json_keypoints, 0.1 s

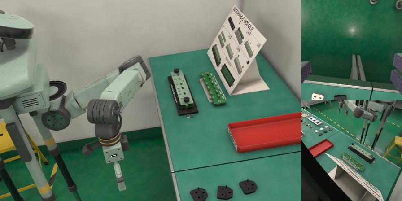R 408 -388 160, 0 0 -100, 0 100 0, 120. Base. Camera 423 -1102 939, 13 79 -59, 96 -24 -11
{"arm": {"points": [408.1, -388.2, 280.3, 408.4, -458.4, 160.4, 408.5, -318.4, 160.2]}, "base": [0.0, 0.0, 0.000]}

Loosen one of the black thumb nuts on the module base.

{"arm": {"points": [410.8, -388.7, 278.9, 410.7, -458.8, 158.9, 410.8, -318.8, 158.8]}, "base": [34.7, -5.5, 0.000]}
